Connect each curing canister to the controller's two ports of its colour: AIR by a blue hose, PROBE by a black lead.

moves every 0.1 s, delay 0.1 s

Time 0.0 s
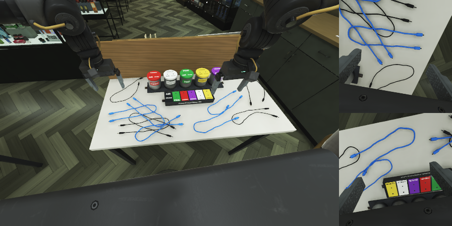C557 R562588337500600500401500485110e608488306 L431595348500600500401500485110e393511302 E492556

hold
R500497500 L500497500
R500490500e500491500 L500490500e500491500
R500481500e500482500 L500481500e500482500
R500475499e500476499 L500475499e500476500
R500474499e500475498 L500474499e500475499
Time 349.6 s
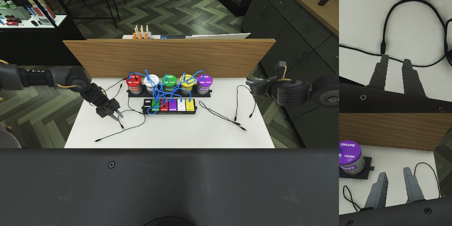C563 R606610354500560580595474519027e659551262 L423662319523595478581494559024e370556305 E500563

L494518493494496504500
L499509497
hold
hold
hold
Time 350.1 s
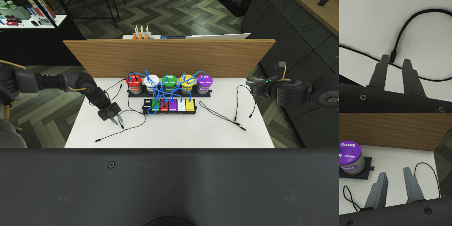C563 R606610354500560580595474519027e659551262 L422667318521594474579500562024e372560306 E500563

hold
L500505497
L501509494
L502513493499500500500
L503514494
L502514495
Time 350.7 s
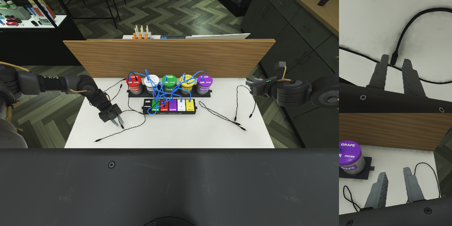C563 R606610354500560580595474519027e659551262 L423671316521594473579500562024e373563306 E500563

L502510497
L501506498
L501503499
hold
L500501500
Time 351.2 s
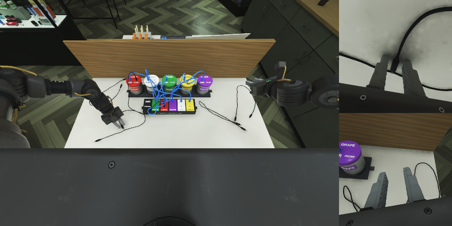C563 R606610354500560580595474519027e659551262 L423675314521594473579500562024e374566306 E500563

hold
hold
hold
L500500500500500500476
hold
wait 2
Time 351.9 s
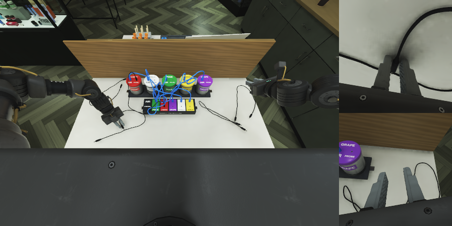C563 R606610354500560580595474519027e659551262 L423675314521594473579500562010e374566306 E500563

hold
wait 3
L501492501
L503483502501500499500
L510474507504505496500
L517472511508511491500
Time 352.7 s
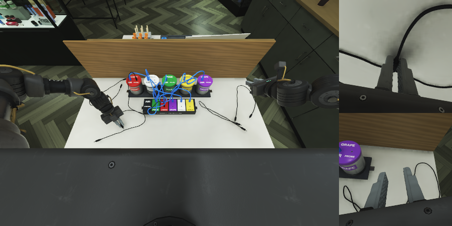C563 R606610354500560580595474519027e659551262 L424671315522594474579499561009e372562306 E500563

L523475515514516486500
L525482515519519483500
L525487515523521482500e483499482
L526489514525521481500e483501481
L526489513527519482500
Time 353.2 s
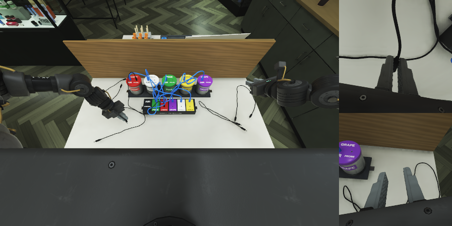C563 R606611354500560580595474519027e659551262 L436660323540591492589463528009e366560299 E500563

L526490512528517483500
L527490512530516485500
L527491512532514487500
L527491512534511489500
L527490512534508492500
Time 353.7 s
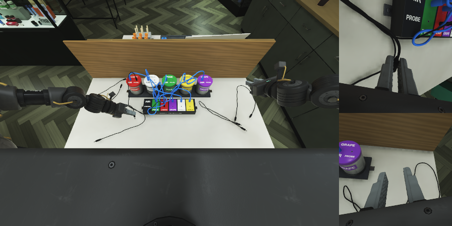C563 R606610354500560580595474519027e659551262 L450655329563575521577441477009e360568290 E500563

L527490512535506495500e502526491
L527491513535503498500
L525493513533500501500
L524494513531498503500
L524495514530497506500
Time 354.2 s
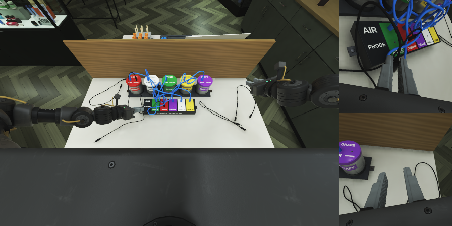C563 R606610354500560580595474519027e659551262 L463651336568550553572463442009e364583287 E500563

L524498516528495508500
L524504520523494508500
L525509522518494508500e537538509
L520511519511496505500e530524511
L513509514e520513509
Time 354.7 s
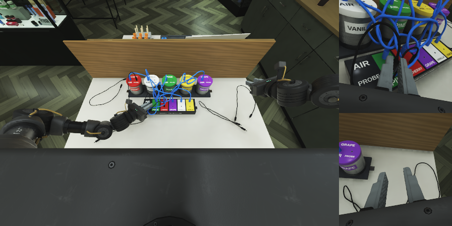C563 R606610354500560580595474519027e659551262 L475651345558533575579498439009e379601290 E500563

L505506507501499501500e508505504
hold
hold
L501500500
hold
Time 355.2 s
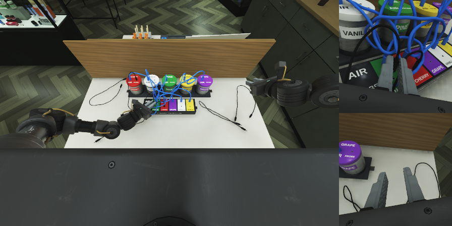C563 R606610354500560580595474519027e659551262 L477653348557532576580500440009e382603291 E500563

L501501500
L501502499
L502502498
L503503498500501501500
L503504498
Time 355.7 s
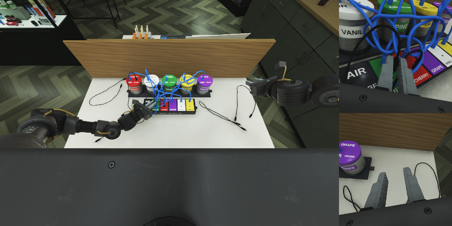C563 R606610354500560580595474519027e659551262 L478654348557532576580500440009e382603291 E500563

L501506499
L498506501
L493504505
L490501508
L488500509
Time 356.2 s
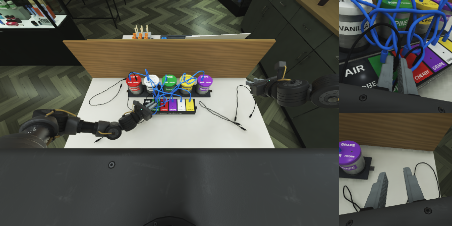C563 R606610354500560580595474519027e659551262 L476656349557532576580501440009e382603291 E500563

L488501509
L488500509
L494499504
L501499496
L507500489
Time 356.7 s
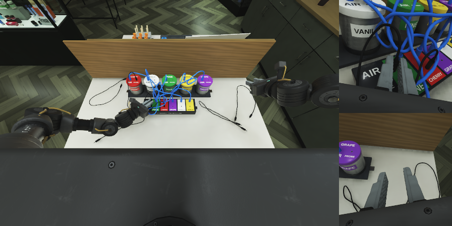C563 R606610354500560580595474519027e659551262 L472656352557532576580501440009e380601291 E500563

L509500486
L510500486
L509500487
L509500487
L509500487
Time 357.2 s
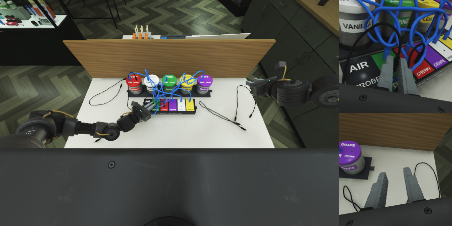C563 R606610354500560580595474519027e659551262 L476656345557533576580501440009e382605289 E500563

L510500486
L509499486
L506500492
L501500503e502498505
L497500511e500493508
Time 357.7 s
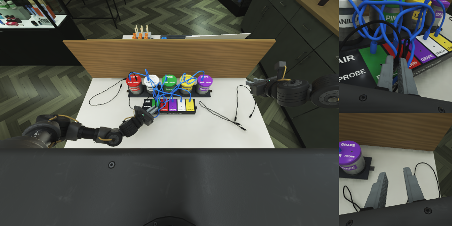C563 R606610354500560580595474519027e659551262 L480656340557532576580501440009e384608288 E500563

L495500514e499492508
L495500514
L496500513
L497500509
L498500504
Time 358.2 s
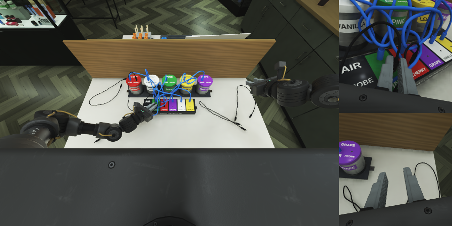C563 R606610354500560580595474519027e659551262 L478656347557532576580501440009e383605291 E500563

L499500501
L500502500
L500504500
L500506500
L500506500
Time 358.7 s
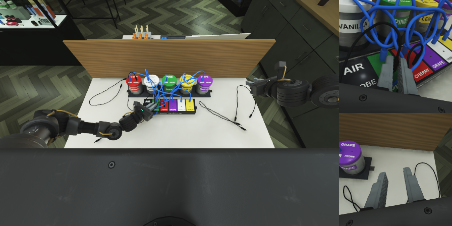C563 R606610354500560580595474519027e659551262 L478657347557532575580501439009e383605291 E500563

hold
hold
hold
L500503501
L500505501499500501500
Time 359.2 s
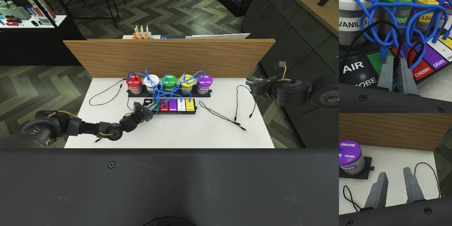C563 R606610354500560580595474519027e659551262 L478658347557532576580501439009e384605290 E500563

L500506501
L500507500499499501500
L500508500
L500509500498500502500
L500511500
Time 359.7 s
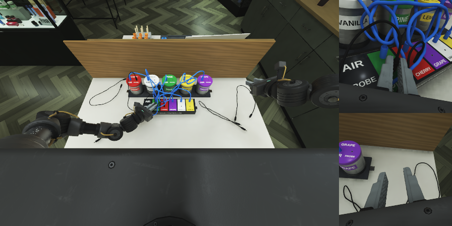C563 R606610354500560580595474519027e659551263 L478659348557532576580500440009e384606291 E500563

L500512500
L500513500
L500512500
L500513500
L499514500497500502500
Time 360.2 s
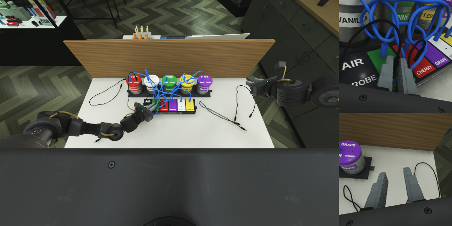C563 R606610354500560580595474519027e659551263 L478660348557532576580500440009e385607291 E500563

L499516500
L500518500
L500520500
L500522500496501504500
L500502503499500500500
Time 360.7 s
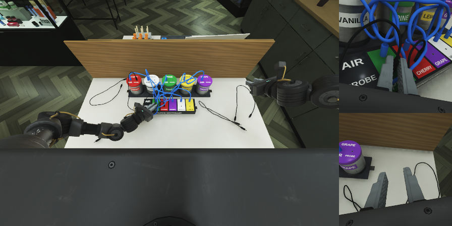C563 R606610354500559580595474519027e659551264 L478660349557531576580500440009e385607291 E500563

hold
hold
hold
hold
hold
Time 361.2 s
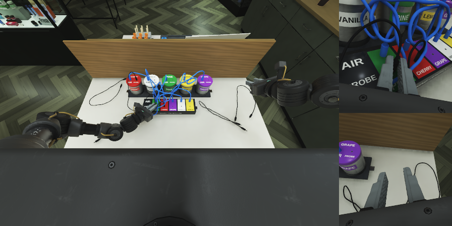C563 R606610354500560580595474519027e659551263 L478660348557532576580499440009e384607290 E500563

L500500503
L500499503
L500498503
hold
hold
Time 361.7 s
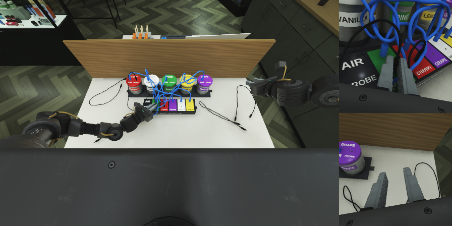C563 R606610354500560580595474519027e659551262 L478660347557533575580499440009e384606290 E500563

L500500500500500500500
hold
hold
hold
L500500500500500500515
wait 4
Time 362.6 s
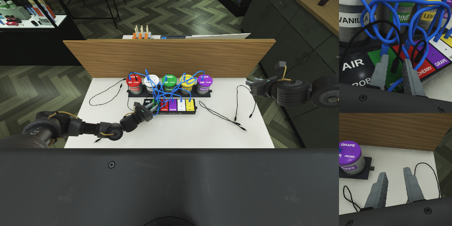C563 R606610354500560580595474519027e659551262 L478660348557533575580499440024e384606290 E500563

hold
L495496495501500500500
L489491490
L477487483497501502500
L467487477492503504500
L457489473488505508500
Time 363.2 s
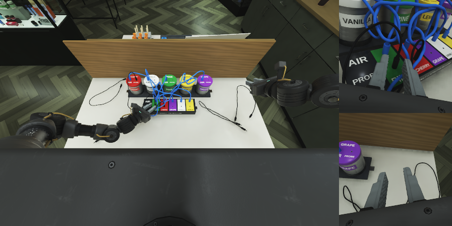C563 R606610354500560580595475519027e659551262 L472656342557535574580499439024e374600286 E500563

L452494472485506511500
L450497472484507513500e459441489
L449500472483508515500
L450503473484509517500
L451505473484509519500
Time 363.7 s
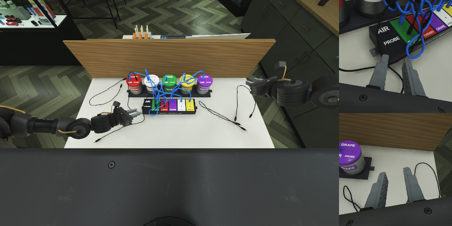C563 R606610354500560580595474519027e659551262 L448654328554564555573498431024e356573279 E500563

L451506473484509520500
L452506474484508521500
L452507473483507522500
L451508472482506524500
L451508472482505525500
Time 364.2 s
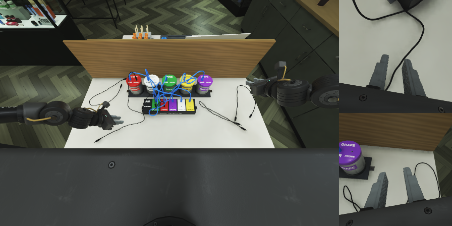C563 R606610354500560580595474519027e659551262 L424657314532591527562501422024e351559277 E500563

L453508472481505526500
L454509472481503527500e522499537
L457510474481501527500e527508540
L463512475482498526500e530514541
L470512479485496522500e532514538
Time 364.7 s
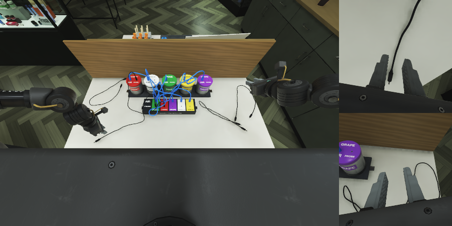C563 R606610354500560580595474519027e659551262 L401662299491599494558501418024e361559293 E500563

L480513486490497516500
L488511492494498508500
L495507496
hold
L500501499500500501500
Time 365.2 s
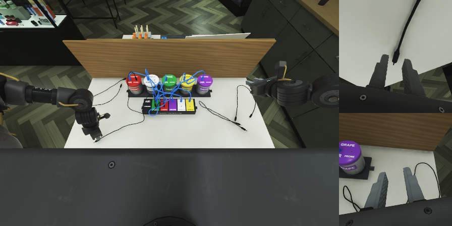C563 R606610354500560580595474519027e659551262 L394666294473594480561501421024e367562300 E500563

hold
hold
hold
L499504499
L498509497
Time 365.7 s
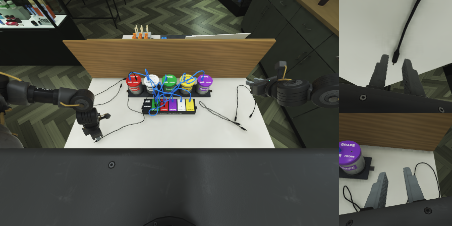C563 R606610354500560580595474519027e659551262 L394667294473594480561501421024e367563300 E500563

L496514496499500500500
L496515497
L497514497
L497510498
L498506498
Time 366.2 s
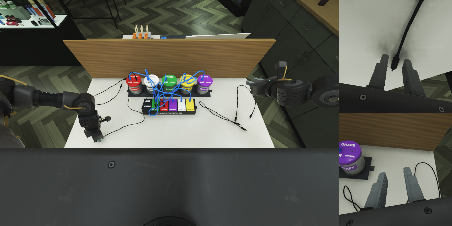C563 R606610354500560580595474519027e659551262 L392673292473594479561500421024e367567299 E500563

L499503499
hold
hold
L500501500500500501476
hold
hold
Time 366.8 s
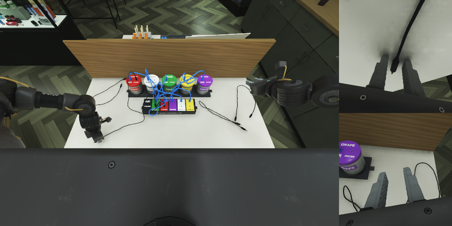C563 R606610354500560580595474519027e659551262 L392674292472594479561501421024e368568300 E500563

hold
hold
hold
hold
hold
L501493502
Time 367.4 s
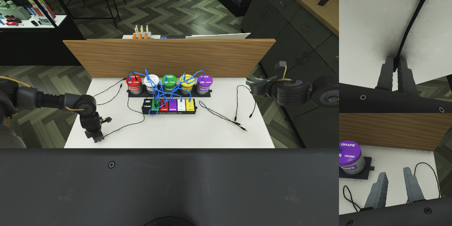C563 R606610354500560580595474519027e659551262 L392674292472594479561501421009e368568300 E500563

L505485505501500499500
L515475512503501498500
L526468518506502496500
L537465524510504492500
L542466528514505487500
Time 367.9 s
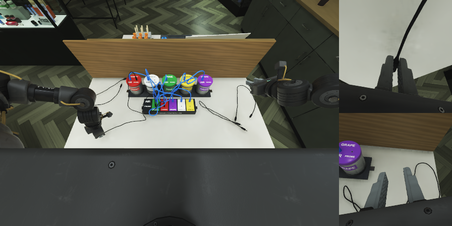C563 R606610354500560580595474519027e659551262 L402662299477597488559504419009e368561302 E500563

L545469529517506484500e493481495
L546471529519505482500e488485490
L548473529519504479500e485491483
L549475529518503478500e483501478
R500500500 L550476530517501477500e482507477
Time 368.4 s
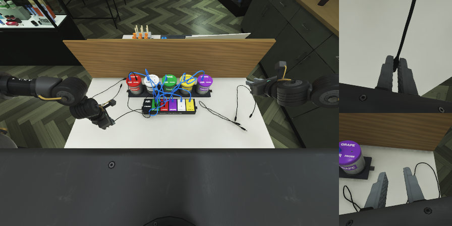C563 R606610354500560580595474519027e659551262 L426647314509598520555512417009e363555297 E500563

L550477530516499476500e486513477
L550478531515497475500e489516480
L550478532514495475500
L549480532512493476500
L550481533511491477500
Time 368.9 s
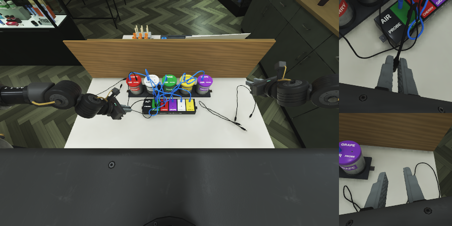C563 R606610354500560580595474519027e659551262 L451636330543578545564508424009e360563291 E500563

L550483534510489478500
L549485535509488479500
L549487537508486481500e530541517
L548489538508484484500e539545520
L547491540508482487500e548549520
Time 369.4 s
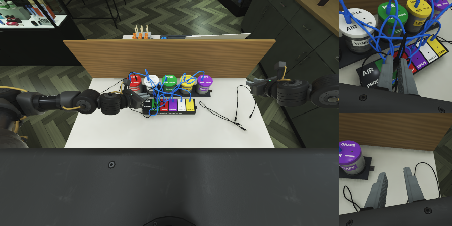C563 R606610354500560580595474519027e659551262 L476628348553553566580494440009e372581298 E500563

L544495541508482490500
L541497542508482494500
L538501543508481497500
L534505545508482500500e573530519
L531510547507484503500
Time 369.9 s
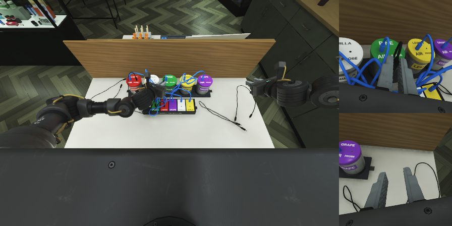C563 R606610354500560580595474519027e659551262 L496627370535538586594492466009e404603307 E500563

L526512546506487505500
L521514542505490505500
L512513531
L506510519501498501500
L501507509
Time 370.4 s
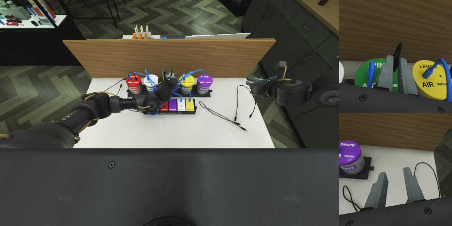C563 R606610354500560580595474519027e659551262 L505632387520534592598499479009e424605312 E500563

hold
hold
hold
hold
hold
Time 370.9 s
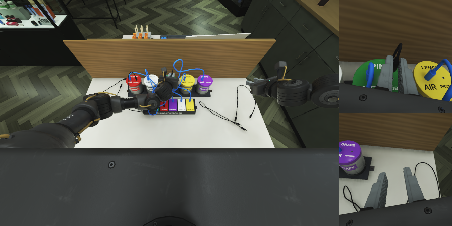C563 R606610354500560580595474519027e659551262 L505633388520534592598499479009e425605312 E500563

L500500500
hold
hold
L501501500
L502502500
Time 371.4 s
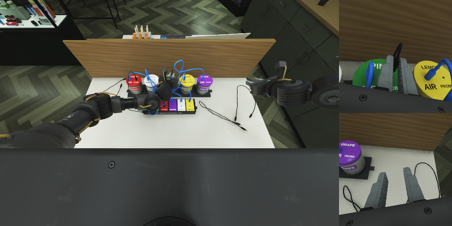C563 R606610354500560580595474519027e659551262 L505633388520534592598499479009e425605312 E500563

L502503500
L503503500
L502504500
L501506500
L500506500
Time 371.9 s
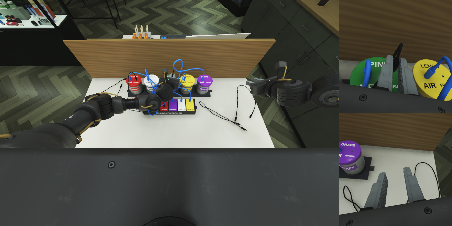C563 R606610354500560580595474519027e659551262 L506635388520534592598500479009e426606311 E500563

L501506500
L501506501
L500507500
L500506500
hold
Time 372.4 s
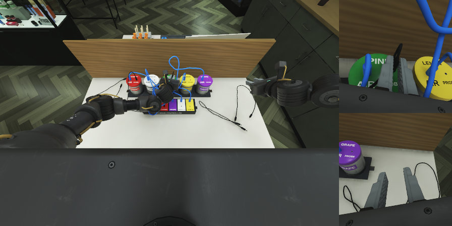C563 R606610354500560580595474519027e659551262 L506638388520534592598499479009e427607311 E500563

hold
hold
L500505501
L500507501499500501500
L500509501498500501500
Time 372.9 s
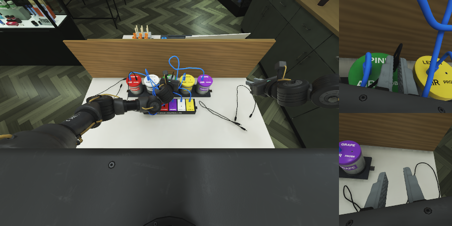C563 R606610354500560580595474519027e659551263 L506638389520534592598499479009e427607311 E500563

L500510501
L500510501
L500511501
L500513501498500501500
L500515501
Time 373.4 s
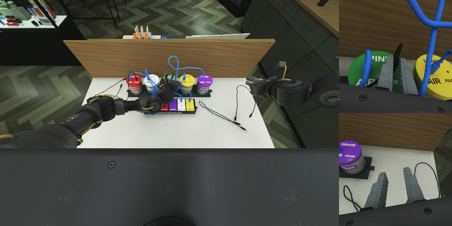C563 R606610354500560580595474519027e659551263 L506639389520534592598499479009e428608311 E500563

L500516501
L500517501497500501500
L500516501
L500519501
L500521501
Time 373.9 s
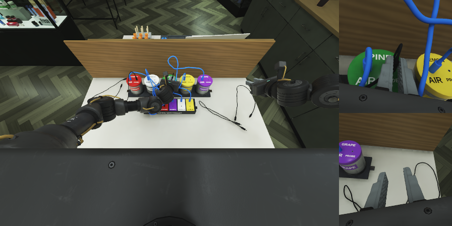C563 R606610354500559580595474519027e659551264 L506640390520534592598499480009e428608311 E500563

L500523501496500502500
L500525501
L501503504499500500500
hold
hold
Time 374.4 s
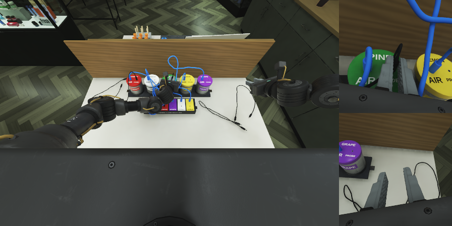C563 R606610354500560580595474519027e659551262 L506640388519535592598499480009e427608310 E500563

hold
L501503504501500500500
hold
L501502504
L501501504
